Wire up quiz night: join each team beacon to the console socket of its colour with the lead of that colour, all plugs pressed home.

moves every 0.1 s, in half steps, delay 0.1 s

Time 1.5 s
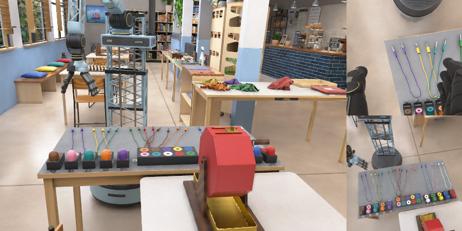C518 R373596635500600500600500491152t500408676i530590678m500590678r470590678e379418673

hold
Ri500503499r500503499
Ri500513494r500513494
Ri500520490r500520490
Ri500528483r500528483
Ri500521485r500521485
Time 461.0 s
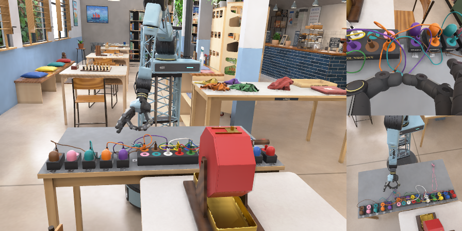C518 R460633580494575435400493501000t500485657i530597675m500505658r470597675e479467644

R454528553528494489500i500498501r500498501
R462538544523494491500t500504499m500495498
R479548524514496493500t500504498m500494497
R492552512t500504498i500499500r500499500e476540482
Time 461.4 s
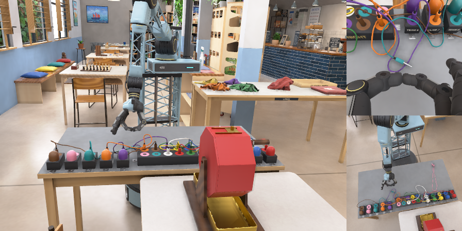C518 R453639589501584446400499497000t500486657i530595676m500505659r470596676e466467647

R499536504t500502499i500495502m500497499r500495502
Rt500501500i500503498m500499500r500503499
R497498500i500509496m500499500r500509496
Ri500513494m500500499r500512494
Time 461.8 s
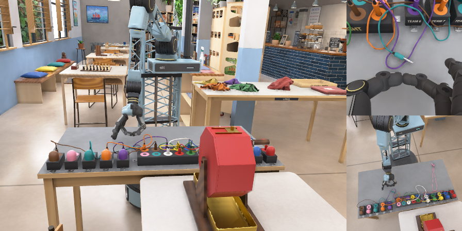C518 R453645590502585447400500497000t500486658i530595676m500505659r470595676e463472644

R501500498t500501499i500511494m500499499r500510494
Ri500507496r500507496
Ri500504497r500505497
Ri500503498
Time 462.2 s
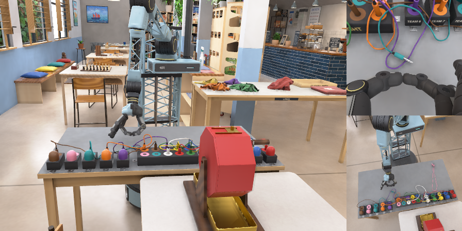C518 R453645590502585447400500497000t500486657i530608669m500506659r470608669e463472644

R500500500502500501500m500499499r500502499
R500500500508502507500t500497500i500506496m500505500r500506496
R501502498515506513500t500490501i500511492m500514501r500511492
R504502498524510518500t500487501i500513490m500518501r500514489
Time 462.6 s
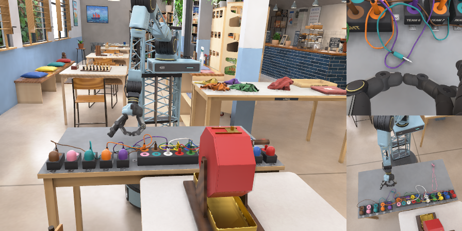C518 R453645590498587451400496498005t500483658i530614665m500511659r470614665e468471643

R503504500529510522500i500510492
R501502498531510522500t500495500i500506495
R501504498536508520500
R501504498538506517500t500499500
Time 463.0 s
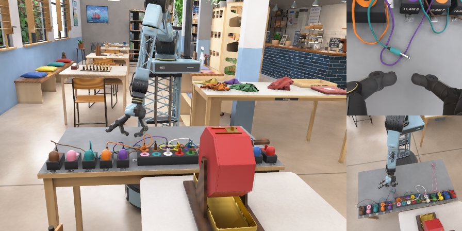C518 R453646590483594471401483502028t500473658i530624657m500525660r470624657e487471640

R501504498539504515500
R500506497539504510500
R500506497540502503500
R496506499542502497500
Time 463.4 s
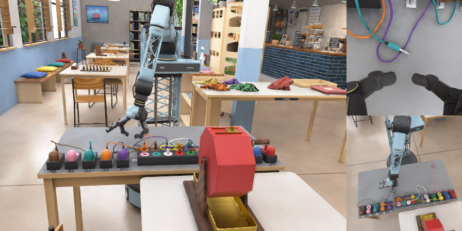C518 R453647590477597494403477500029t500473658i530624657m500525660r470624657e493474638

R496504499541502493500e436538485
R498506499539502489500
R497506497537504484500
R494506498536506483500
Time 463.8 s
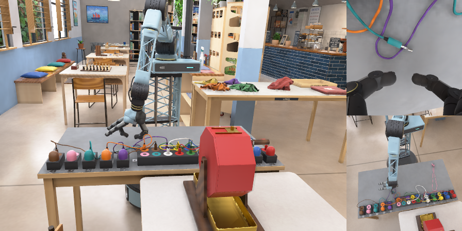C518 R453648591483596521401484495029t500472658i530624657m500525660r470624657e482481635

R497506497533506486500
R498506499525504490500
R500504500515504492500
R499500502508502494500
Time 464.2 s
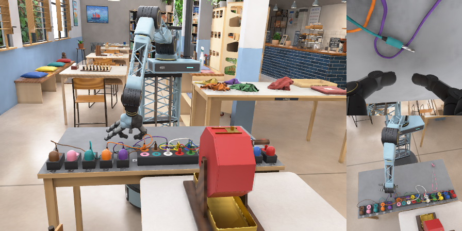C518 R452649590494591541400495497029t500472658i530624657m500525660r470624657e472495632

hold
hold
hold
R500500497
R491492479500498503500t500497500m500504500
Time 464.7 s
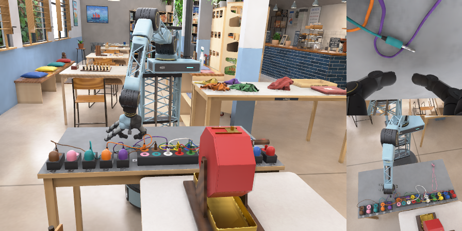C518 R452649591495591542400496497029t500472658i530624657m500525660r470624657e471495632

R484484457499494504500t500493500m500507500
R480478443499492504500t500490501m500510501
R477476441500494503500t500489507m500511507
R477476438500494503500t500488512m500511512
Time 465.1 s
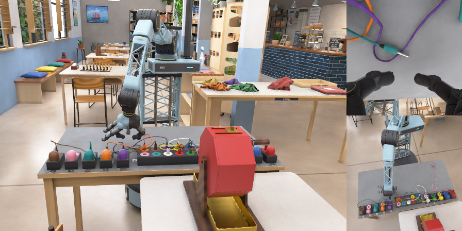C518 R449645582492591542400494493044t500466659i530624657m500533661r470624657e472499630

R476476439499492504500t500488515m500511515
R480480446t500490512m500508511
R485482456500494503500
R490490475
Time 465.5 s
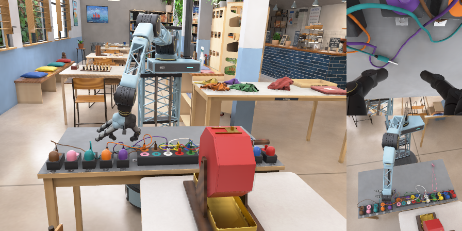C518 R444641571488590541401492489073t500451675i530624657m500547677r470624657e472505629

R498496490499498502500
hold
R502500501
hold
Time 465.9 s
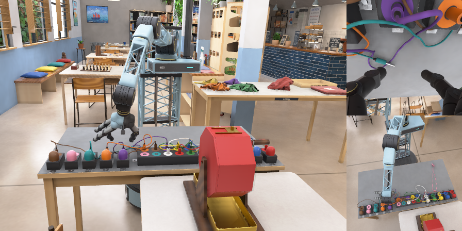C518 R443640568487590541401491488075t500449677i530624657m500547678r470624657e473506628

hold
hold
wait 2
R500512500
R499526502
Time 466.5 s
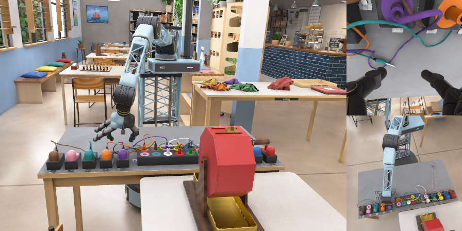C518 R443640568487590541401491488074t500450676i530624657m500547678r470624657e473506629

R500536503e491528495
R502538501
R500540500
R500540500
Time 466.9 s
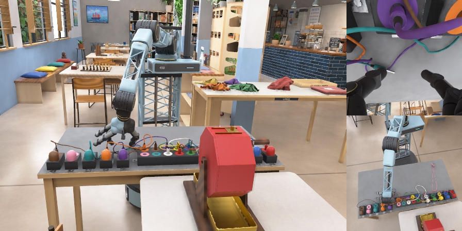C518 R443647569487590541401491488074t500450676i530624657m500547678r470624657e472511628

R500530506
R504512511
R508504525
R513504537
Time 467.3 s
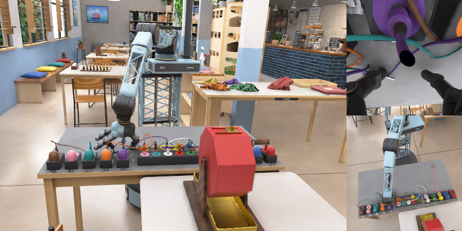C518 R444651570488590541401492488073t500451676i530624657m500547678r470624657e472513627

R514504541
R516504537
R515504534t500498500
R518504534
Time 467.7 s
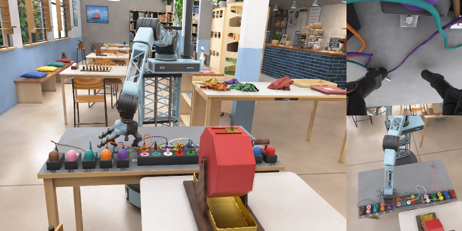C518 R447651577488591541401492488072t500452676i530624657m500547678r470624657e473506628

R518504534t500497500
R519504533
R521504531t500496501
R524502531
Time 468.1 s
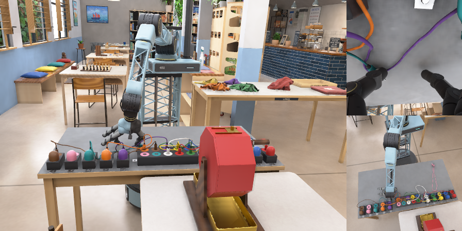C518 R451652583488591541401492488072t500452675i530624657m500547678r470624657e475501629

R527502533
R531504535t500496501
R534504534t500496500e516482503
R533504529
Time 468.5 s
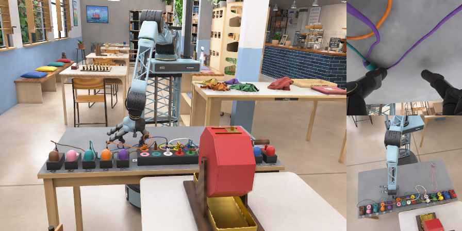C518 R456651589487591541401492488073t500451676i530624657m500547678r470624657e478497630

R521504518
R509504511
hold
hold
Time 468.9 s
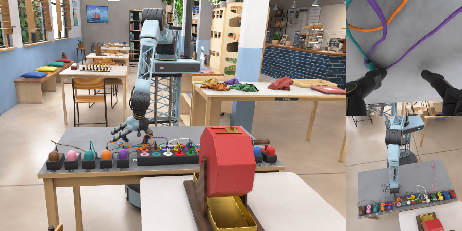C518 R459652591488591541401492488074t500450676i530624657m500547678r470624657e479495630

hold
hold
hold
Rt500497501
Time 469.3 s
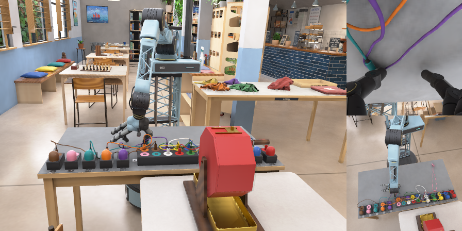C518 R459652592488590541401492488074t500450676i530624657m500547678r470624657e479495630

R502498501t500501500m500498498
R503476503502498501500t500505494m500494492
R506456502500494500500t500509489m500492488
R510460501500490500500t500511485m500491485
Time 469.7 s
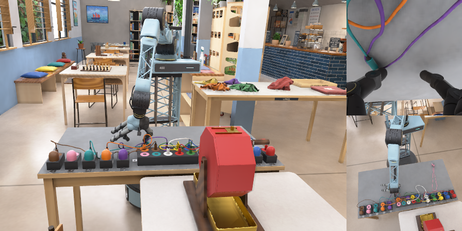C518 R460647592487590541401492486062t500455671i530624657m500540671r470624657e480492631

R517484502500484500500t500511487m500491489
R523502501501480498500t500509491m500490494
R527506502500476497500m500491498
R525506505500478497500t500503499m500495500
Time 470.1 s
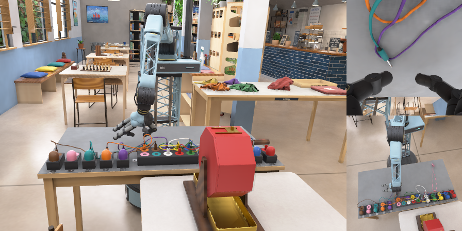C518 R463646592483590539403493476040t500467658i530624657m500530660r470624657e483489632

R524506502500480497500t500503501m500496500
R524506502501480498500t500497504m500499500
R523506504501478498500t500500501i500498502m500495498r500498502
R527508505501476498500t500503500i500501500m500499500r500501500
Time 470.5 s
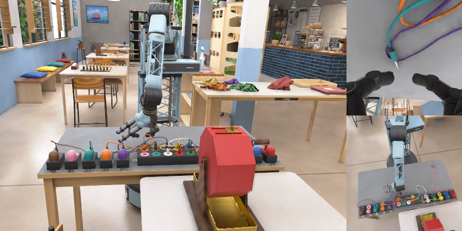C518 R468647592479591537408494461034t500468659i530624657m500526660r470624657e487489632

R529508504501474498500t500503499m500499500e521496500
R529508504501478498500t500504498i500498502m500497499r500498501e520500499
R520506501500482500500t500503500i500499500m500501501r500499500e514500499
R510504501500490500500t500502500m500499500e508500499
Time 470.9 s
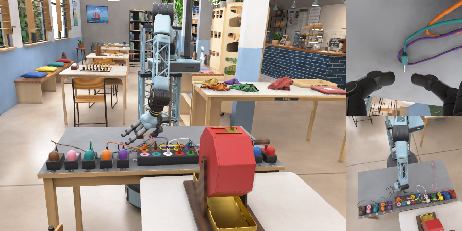C518 R473649593474591533416495445028t500471657i530623659m500523659r470620661e492488632

Ri500503497m500502501r500505496
Ri500503497r500505496
Ri500503497
Ri500503497m500501500r500503497
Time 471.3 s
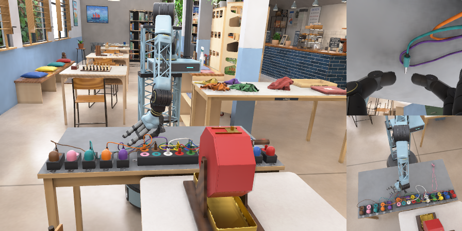C518 R474649593473591533417495444029t500472658i530620661m500524660r470623659e492488632

R501504493i500503497
R504510480500502500500i500503497
R508516472
R508516472500502500500i500506494
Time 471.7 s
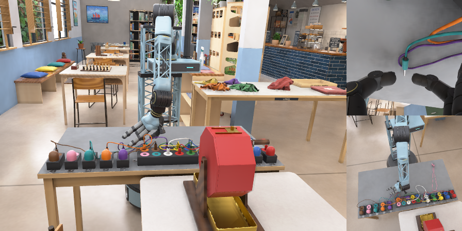C518 R474650590473591533417496445029t500472658i530618663m500525660r470624657e492490631

R504510483
hold
R501500498
hold
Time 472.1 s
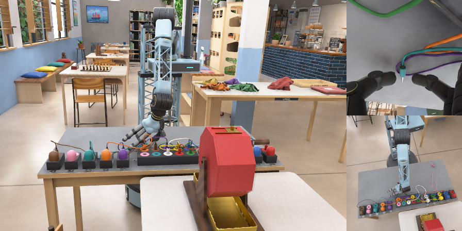C518 R475652587474591533416496445029t500472658i530619662m500525660r470624657e493494629

hold
R500512500t500502500m500498500
R500522500t500505500m500495500
R500526500
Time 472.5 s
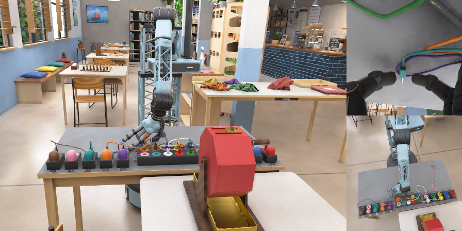C518 R475653587474591533416496445027t500473658i530619662m500524660r470625657e493494629

R498520499t500504500m500495500
R499514502t500503500m500495500
Rt500503500m500495500
Rt500503500m500495500
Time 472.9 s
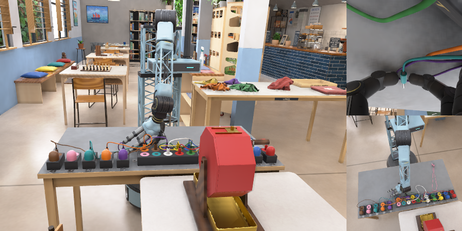C518 R475656587472591531416493446016t500478658i530621660m500517660r470625657e495497629

Rt500504500m500495500
Rt500504500m500495500
Rt500504500m500495500
Rt500504500m500499500
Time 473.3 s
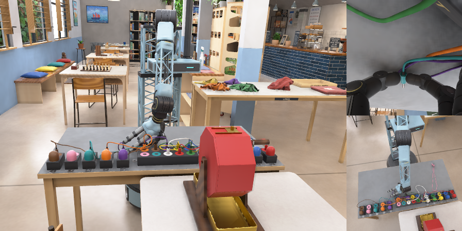C518 R475656587472591531416493446007t500482658i530621660m500512660r470625657e495496629

Rt500500499m500499500
Rt500502499i500503498m500496498r500499501
Rt500503498i500499500m500492496r500493506
R498500499t500505497i500494505m500491495
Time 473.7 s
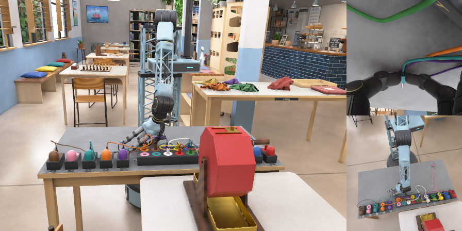C518 R475656587472591531416493446006t500482658i530623659m500512660r470623659e495497629

R498492499r500492506
R500482500i500492506r500492506
R500474503i500492506r500492506
R499468502i500492506r500492505
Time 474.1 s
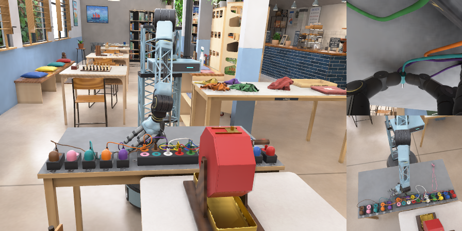C518 R475653587473591532416495445006t500482658i530615665m500511660r470613666e494494629

R499466502i500492505r500492505
R500476500i500492505r500492505
Ri500492505r500492505
Ri500492505r500492504
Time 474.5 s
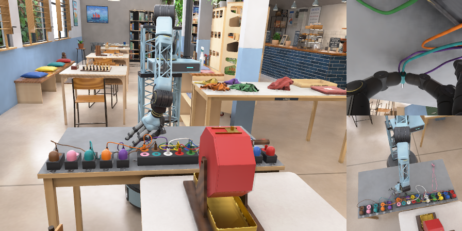C518 R475648587474591533416495445006t500482658i530606671m500511660r470603673e493491631

hold
hold
R506486505498512499500i500499500r500496501
R512472510497522497500
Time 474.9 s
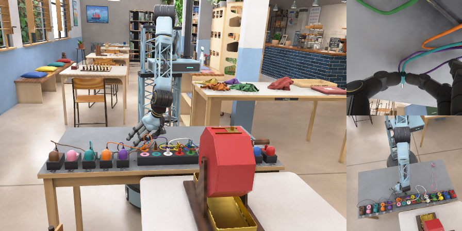C518 R476648588475591533415496447006t500482658i530599675m500511660r470596675e493490631

R515464516494532498500e483466514
R518472518496536499500i500497501e481472513
R518482518497538497500e481478510
R517490517498540496500i500496502
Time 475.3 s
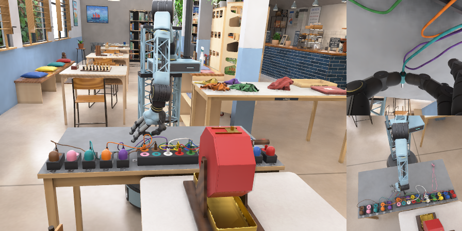C518 R479642591484592535405495469006t500482658i530597675m500511660r470594676e490484633

R515498516497540497500
R517500514497540497500
R517502514498538496500
R515500516500536497500
